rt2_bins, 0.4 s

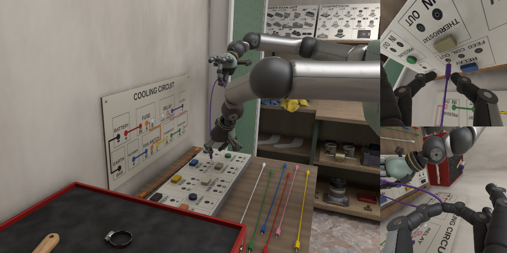R 625 -108 380, 10 90 -41, 5 41 91, 0, tips 0 -11 130, 23 78 145, 0 3 133, -23 78 145. L 620 -73 106, 32 -46 -83, 72 68 -9, 24, tips 0 22 145, 23 -101 131, 0 -20 147, -23 -103 129. Base. Camera 381 1023 544, 29 -91 -29, -95 -30 1

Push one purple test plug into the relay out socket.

0 127 127 167 128 128 128 254 128 128 128 128 128 128 128 128 128 128 128 128 130 126 130 128 128 128 206 128 128 128 128 128 128 128 128 128 128 128 128 128 128 128
